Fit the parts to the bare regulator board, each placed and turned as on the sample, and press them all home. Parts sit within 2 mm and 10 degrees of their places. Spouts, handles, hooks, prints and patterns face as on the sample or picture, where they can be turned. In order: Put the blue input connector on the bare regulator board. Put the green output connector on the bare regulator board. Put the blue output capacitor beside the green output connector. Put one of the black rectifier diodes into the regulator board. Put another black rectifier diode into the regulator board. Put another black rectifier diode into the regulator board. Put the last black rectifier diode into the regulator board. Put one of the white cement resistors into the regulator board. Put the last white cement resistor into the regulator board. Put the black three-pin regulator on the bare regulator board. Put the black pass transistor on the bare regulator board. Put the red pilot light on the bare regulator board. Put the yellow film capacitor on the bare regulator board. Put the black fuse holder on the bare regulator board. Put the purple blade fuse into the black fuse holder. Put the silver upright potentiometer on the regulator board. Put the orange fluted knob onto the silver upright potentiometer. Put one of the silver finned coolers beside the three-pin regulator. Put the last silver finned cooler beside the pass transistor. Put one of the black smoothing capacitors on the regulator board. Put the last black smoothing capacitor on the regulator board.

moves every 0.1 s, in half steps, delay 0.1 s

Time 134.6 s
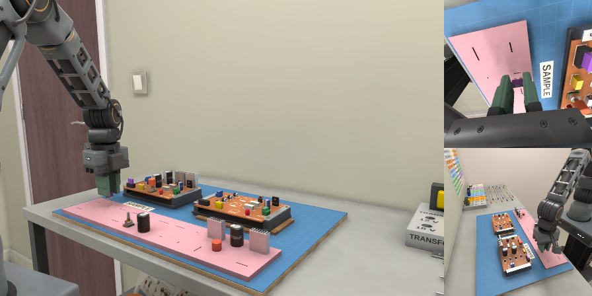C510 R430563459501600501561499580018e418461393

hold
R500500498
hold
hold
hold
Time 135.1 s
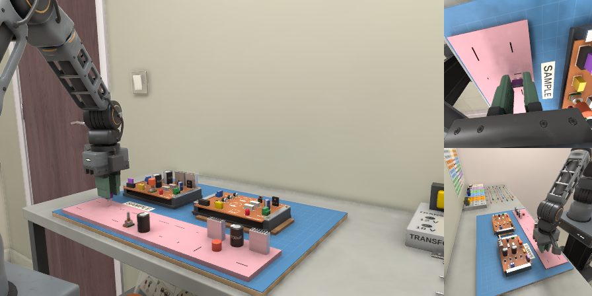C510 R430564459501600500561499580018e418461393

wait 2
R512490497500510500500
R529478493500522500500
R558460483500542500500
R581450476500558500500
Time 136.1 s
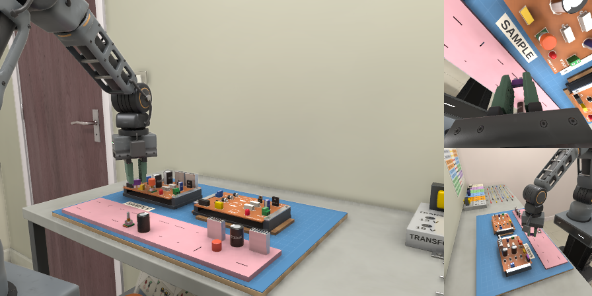C510 R452553452500600500594500534018e425458386

R610500468500582498500
R607504470500580498500
R601514472498576500500
R593524473500570500500
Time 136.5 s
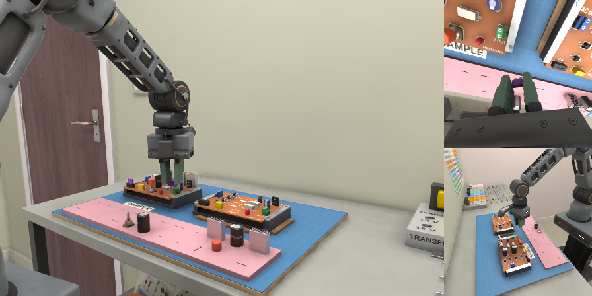C510 R475553445500600500597500477018e434460385

R568524480500550498500
R541518488500532498500
R518510496
R506504499500504500500
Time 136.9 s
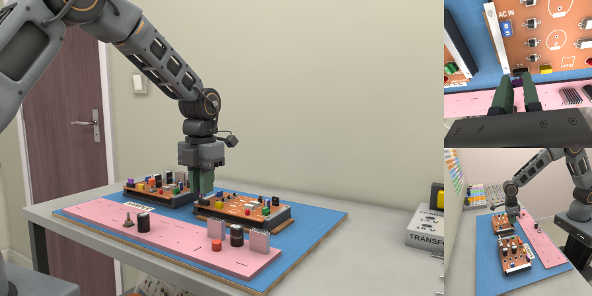C510 R490558441500600500581500441018e442464386

hold
hold
R498502500
R498504502
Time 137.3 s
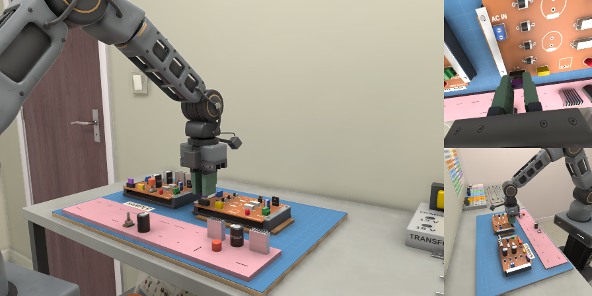C510 R490558441500600500580500440018e442464386

R498506500
R500508500
R500510500
R500512500
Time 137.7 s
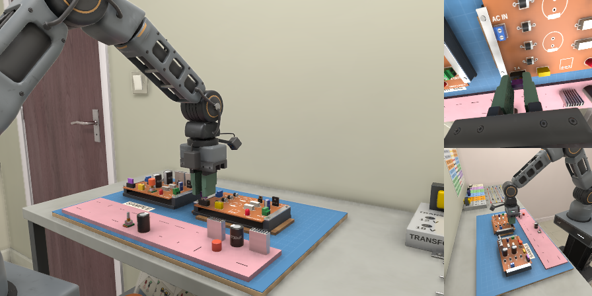C510 R490559441501600500580500440018e442464387

R498518498
R498524498
R498532498
R498538498
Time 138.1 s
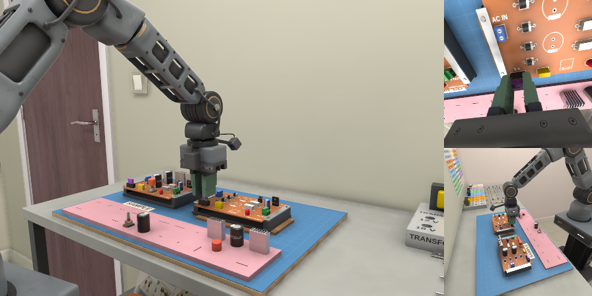C510 R490559441501600501580500440018e443464387

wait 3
R498526498
R498526500
R498530500
R498532500
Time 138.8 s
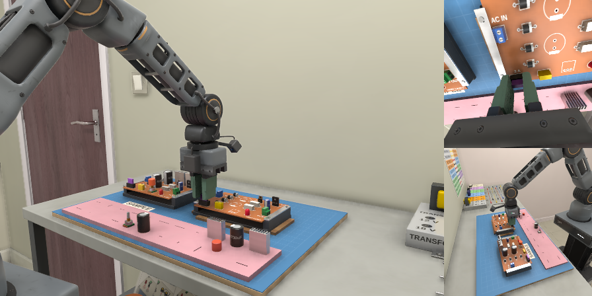C510 R490560441501600500580499440018e443465387

R498534498
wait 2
R498516500
R500502500
R500500500
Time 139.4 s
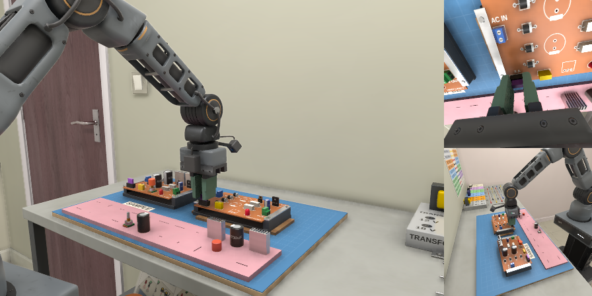C510 R490561441501600501580499440018e443465387

R500500500500500500510
R500500500500500500505
hold
hold
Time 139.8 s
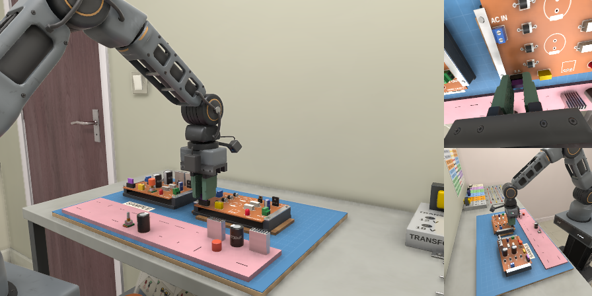C510 R490561441501600500580499440021e443465387

hold
hold
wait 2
R500492500
R500486500
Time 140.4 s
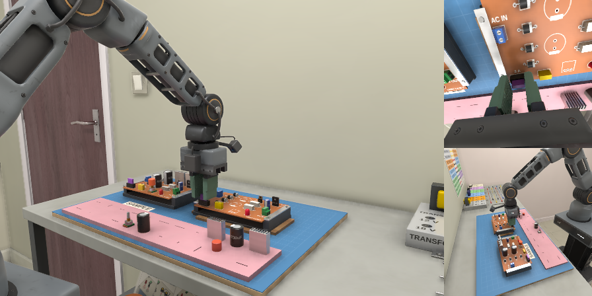C510 R490560441500600500580500440023e443465387

R500482500
R500484500
R500490500
R500496500
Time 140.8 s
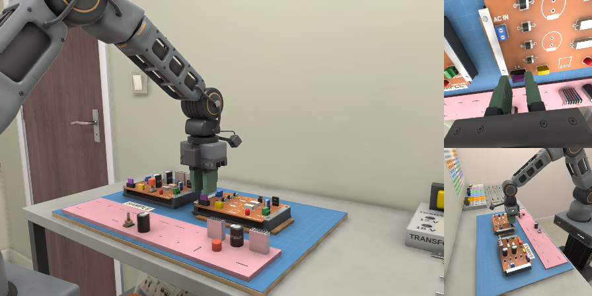C510 R490557441501600500580500440023e442464386

hold
R500500500500500500477
hold
hold
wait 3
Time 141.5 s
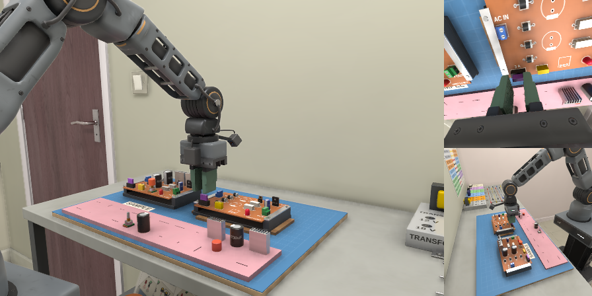C510 R490557441500600500580500440015e442464386

hold
hold
hold
hold
R498506500
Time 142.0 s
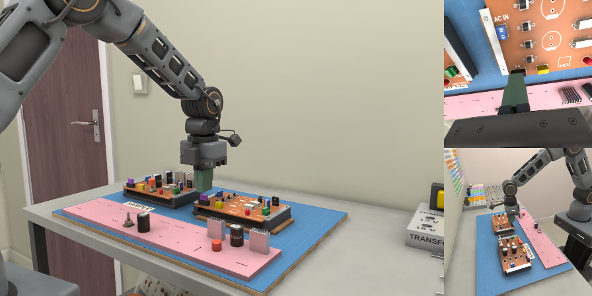C510 R490557441500600500580500440000e442464386

R498512498
R498518498
R500520500
R500524500
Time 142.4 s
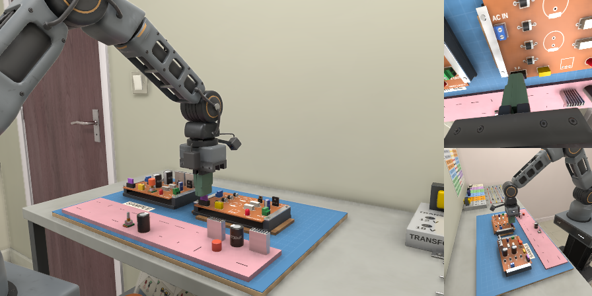C510 R490559441501600500580500440000e442464387

R498532498
R498534498
hold
hold
R500518500
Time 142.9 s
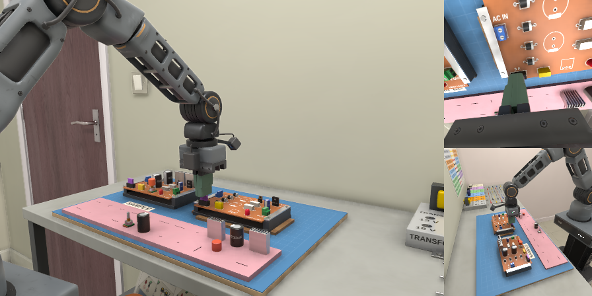C510 R490559441501600501580499440000e443464387

R500504500
R500492500
R500484500
R500484500
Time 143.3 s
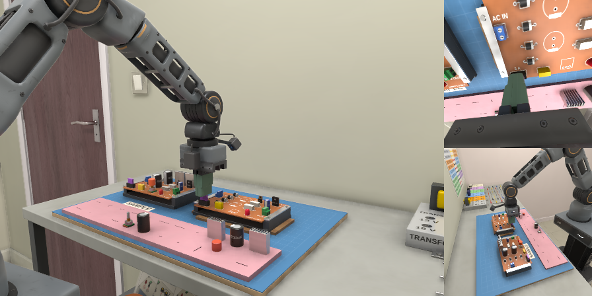C510 R490559441500600500580499440000e442464387

hold
hold
hold
R486500495
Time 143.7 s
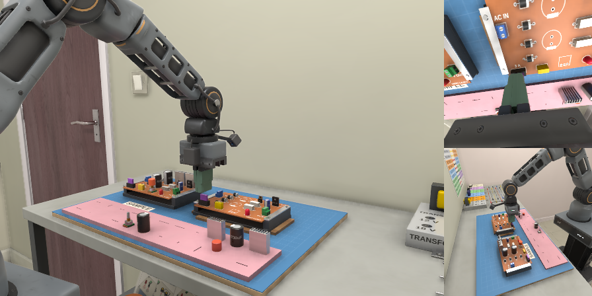C510 R490557441500600500580500440000e442463386

R467500487500500500527
R438500474
R413500465
R394500458
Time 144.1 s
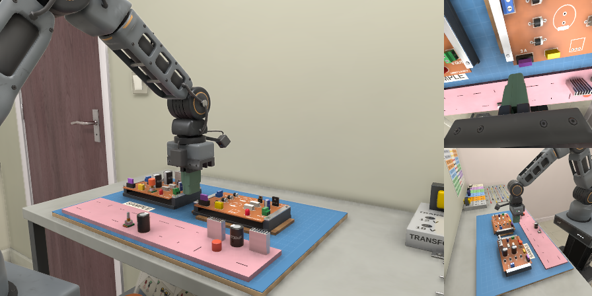C510 R481557437501600500580499440002e438460383

R384504453
R388514455
R403522461
R432524471
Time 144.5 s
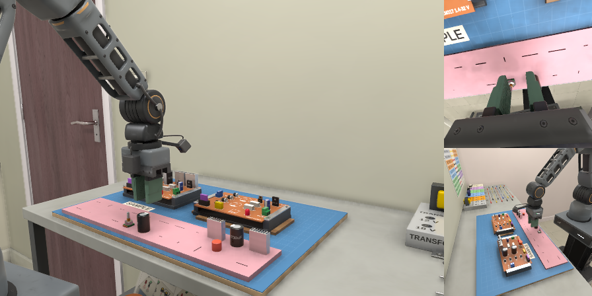C510 R458559428501600500580499440027e426453375

R459518484
R482510494
hold
hold
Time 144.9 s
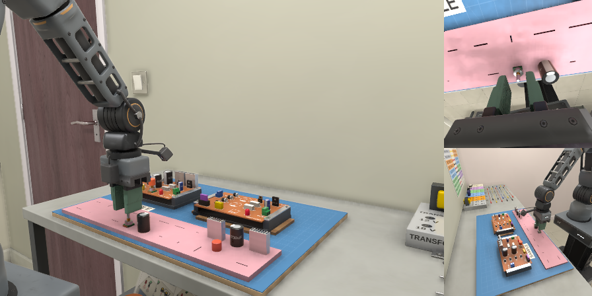C510 R450562425501600500580500440027e422452372

hold
R502522500
R502542500500500500496
R500540500
R500524500
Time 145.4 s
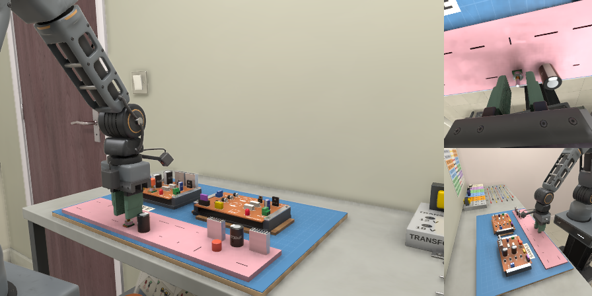C510 R451566425500600500580500440027e424453375

R500514500
R500508500
R500504500
hold
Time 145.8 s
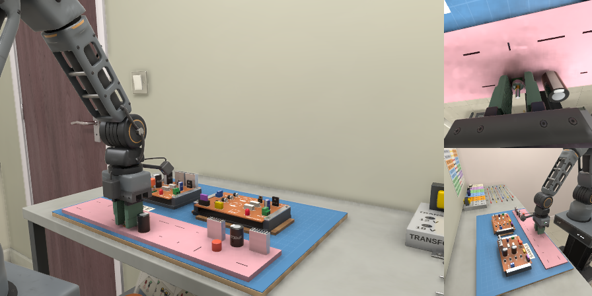C510 R451570425500600500580500440023e425454378

R500500500500500500477
hold
hold
hold
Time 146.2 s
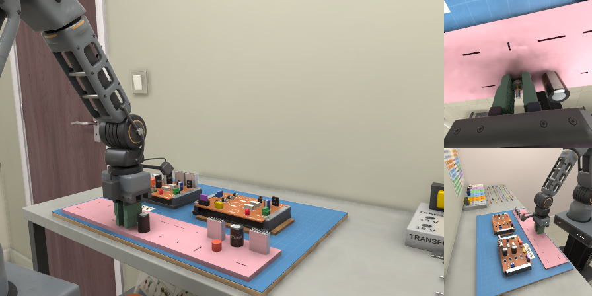C510 R451570425500600500580500440016e425454378

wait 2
R500490500
R500476500
R500460500
R504450500
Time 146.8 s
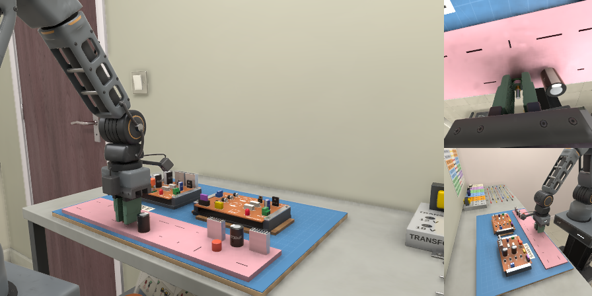C510 R451567425500600500580500440016e425453376

R522456502
R548470505
R582488508
R611498511
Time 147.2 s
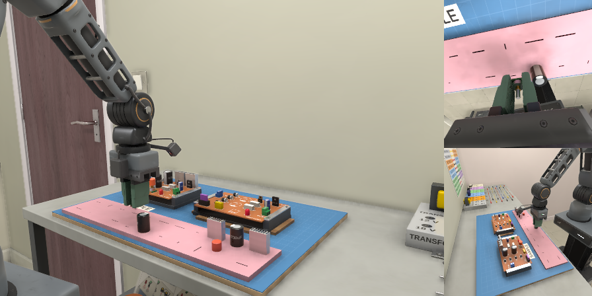C510 R457559426500600500580500440016e424452372

R630500510
R636500511
R638500511
R634504511
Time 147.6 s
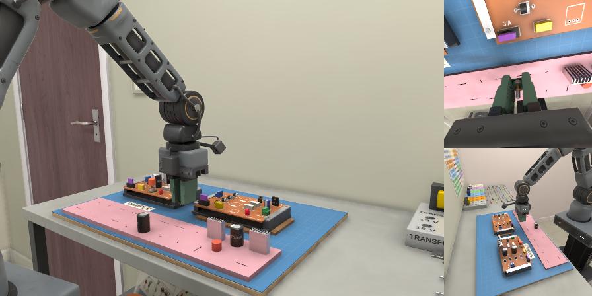C510 R484558428500600500580500440016e435457378

R614508509
R588512506
R554516505
R526516502
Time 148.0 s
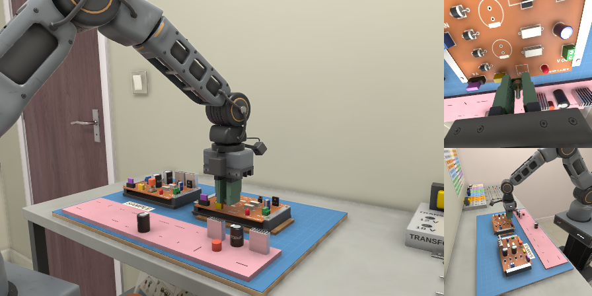C510 R505560429500600500580500440016e449465383

R508510501
hold
hold
R498504502
R498506502
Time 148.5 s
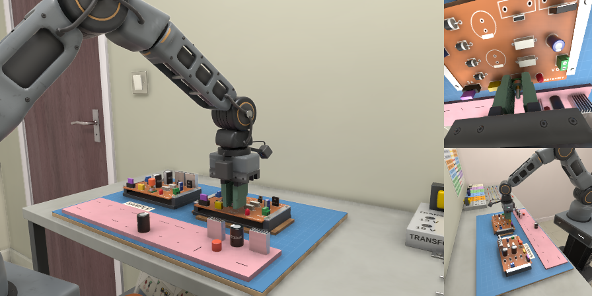C510 R507562429501600500580499440016e451467384

R498506500
R500506500
R500512500
R500516500
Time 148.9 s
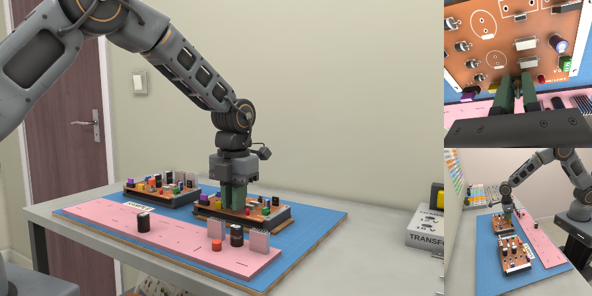C510 R507563429501600500580499440016e451468384

R498518498
R498520500
hold
hold
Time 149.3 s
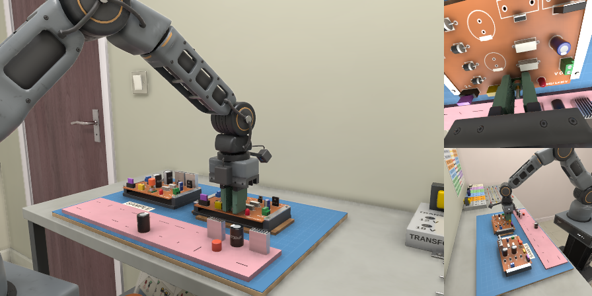C510 R507565429501600500580499440016e452468385

R500512500
R500502500
R500498500
R500496500
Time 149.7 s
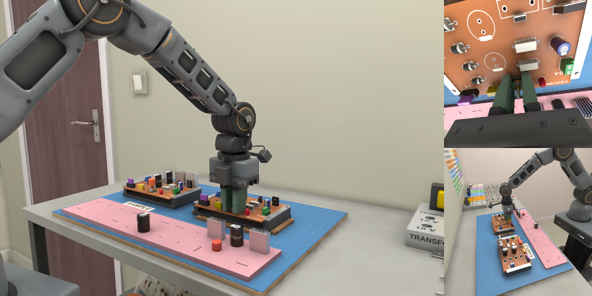C510 R507565429501600500580499440016e452468384

hold
hold
R500496500500500500510
R500496500500500500505
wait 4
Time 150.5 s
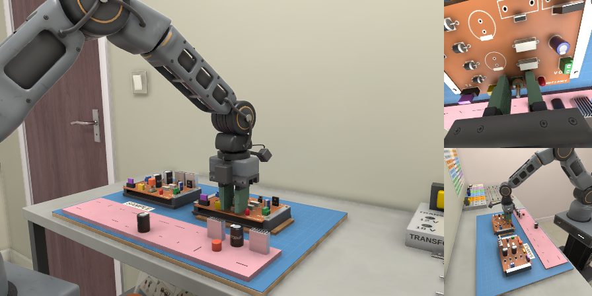C510 R507564429501600500580499440026e452468384

hold
R500500500
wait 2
R500490500
R500480500
R500466500
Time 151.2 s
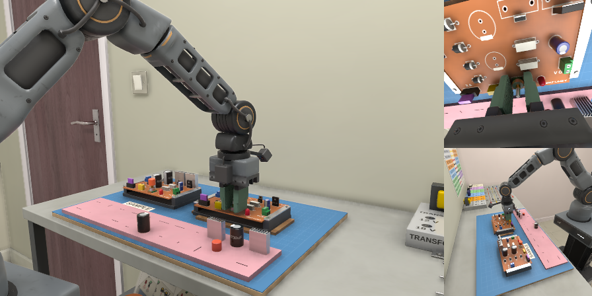C510 R507563429500600500580499440021e451468384

R498460498
R495468485
R491484469500500500507
R485494442
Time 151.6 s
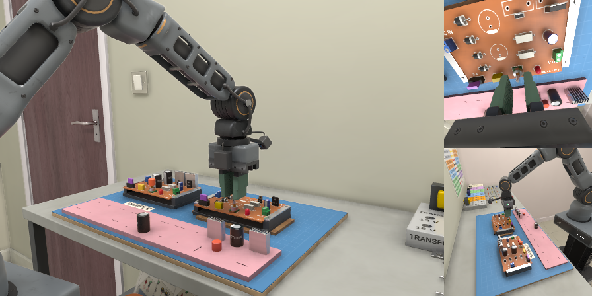C510 R507556428501600500580499440021e449465382

R480498420
R473500401
R472504397
R473514403
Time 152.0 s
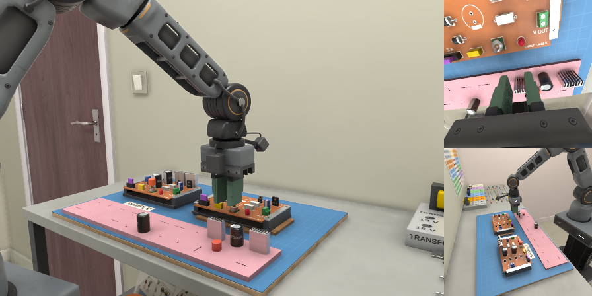C510 R503556413501600500580499440027e444459373

R480524420
R487536449
R493542471
R497536490
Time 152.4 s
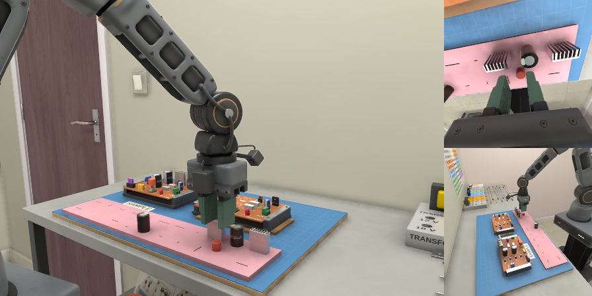C510 R498560396501600500580500440028e441455366

R500522498
R500510500
hold
hold
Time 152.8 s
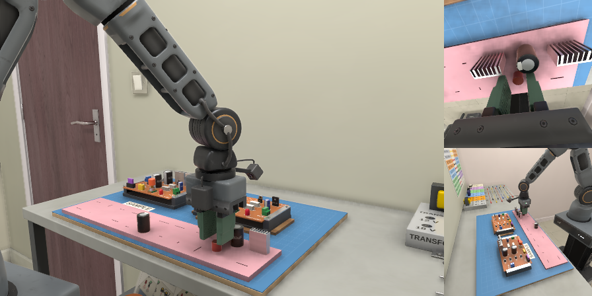C510 R497565395501600500580499440028e443456367

hold
R500506500
R500512500500500500496
R500516500
R500516500
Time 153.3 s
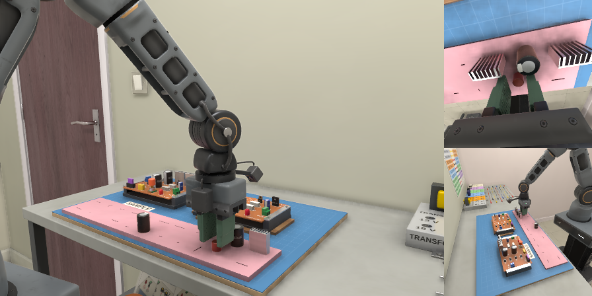C510 R497567395500600500580499440028e444457368

R500512500
R500508500
R500504498
hold
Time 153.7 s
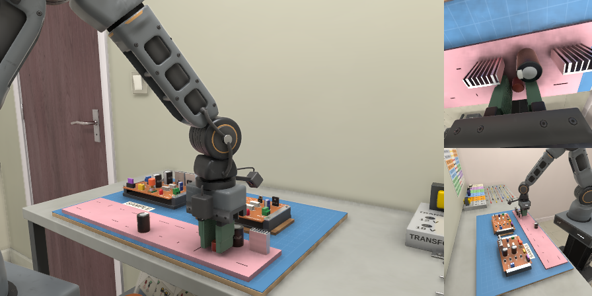C510 R497569395500600500580499440024e445458368

R500500500
R500500502500500500476
hold
R500500500
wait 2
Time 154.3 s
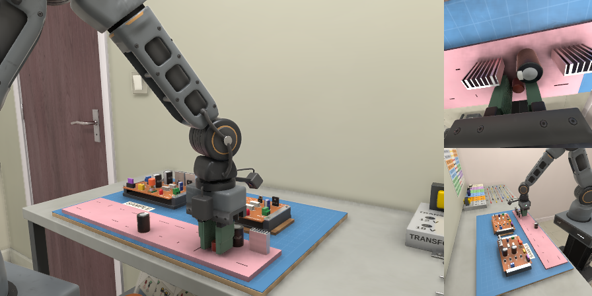C510 R497570395500600500580500440023e446458369

hold
hold
hold
R500490500
R500476500
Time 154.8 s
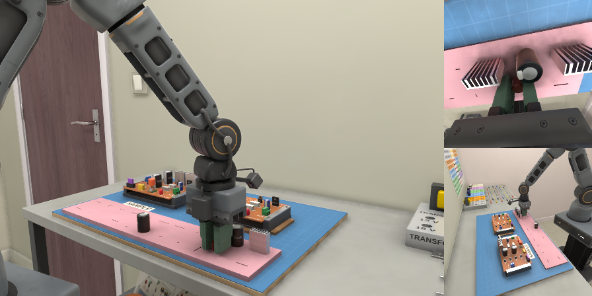C510 R497570395500600500580500440017e446458369

R500456502
R503444510
R509442533
R517452558
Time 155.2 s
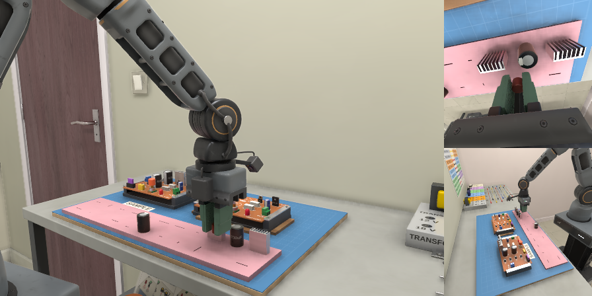C510 R498560396501600500580499440017e441455366

R524472589
R528490607
R529498611
R526502603
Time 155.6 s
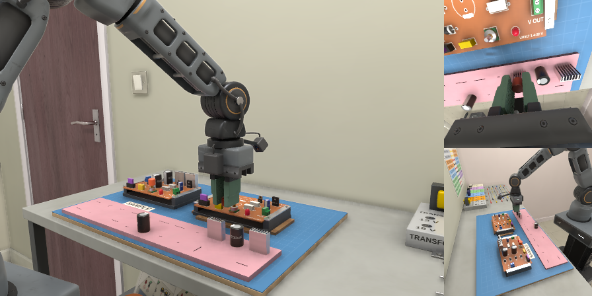C510 R503555415500600499580499440017e444458373

R519506574
R512508547
R506506521
hold
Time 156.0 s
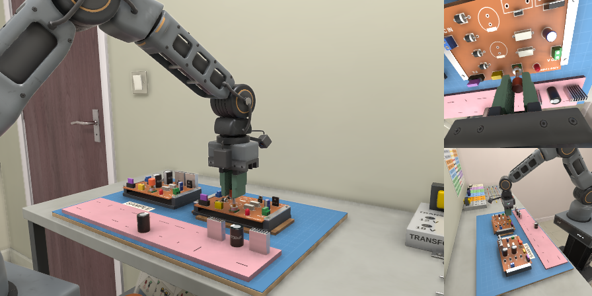C510 R507556429500600499580499440017e449465382

hold
R500500500
hold
R500502500
R500504498
R502506498
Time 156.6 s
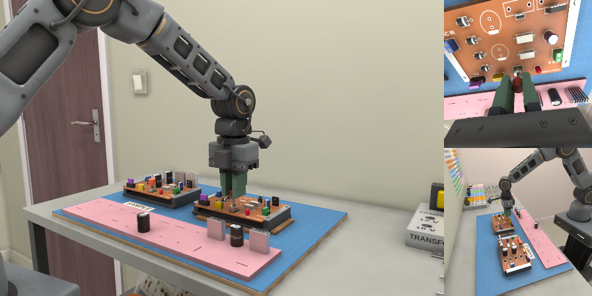C510 R507556429501600500580499440017e449465382

R502508500
R500512500
R500520500
R500524500
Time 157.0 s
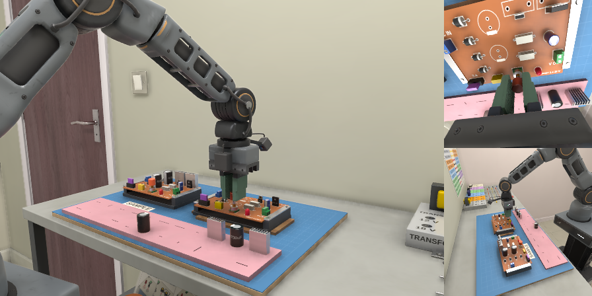C510 R507558429501600500580499440017e450466383

R500520500
R500518500
hold
hold
R500510500
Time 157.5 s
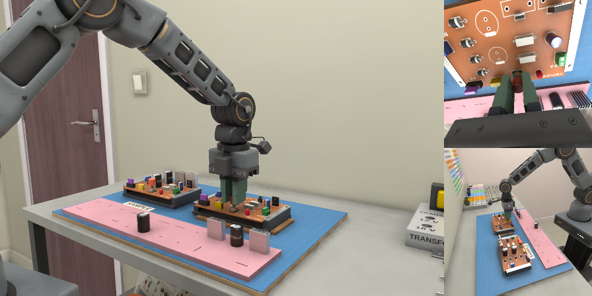C510 R507560429501600500580499440017e450467383

R500504500
R500500500
R500496500
hold
hold
